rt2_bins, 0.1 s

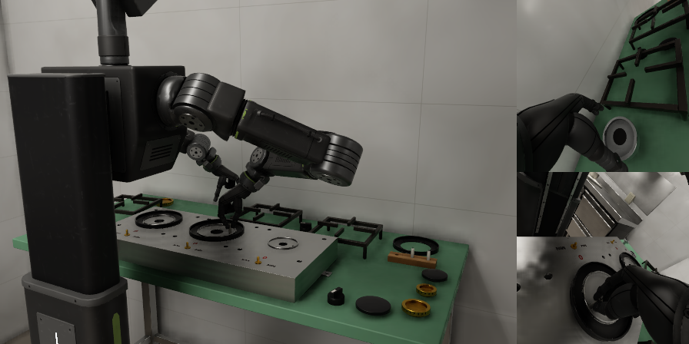R 318 -123 89, -2 0 -100, -35 94 0, 0, tips 13 34 105, 20 47 106, 5 45 105, -8 35 51, -18 34 47. L 574 40 80, 0 0 -100, -76 64 0, 81, tips 13 10 103, 20 -88 105, 6 -88 105, -8 -34 55, -18 -33 50. Base. Camera -738 -784 521, 86 47 -22, 48 -88 -1

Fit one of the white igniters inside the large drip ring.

0 128 128 126 128 128 128 255 128 128 128 128 128 128 128 128 128 128 128 128 128 128 128 128 128 128 128 128 128 0 128 128 128 128 128 128 128 128 128 128 128 128 128 128 128 128 128 128
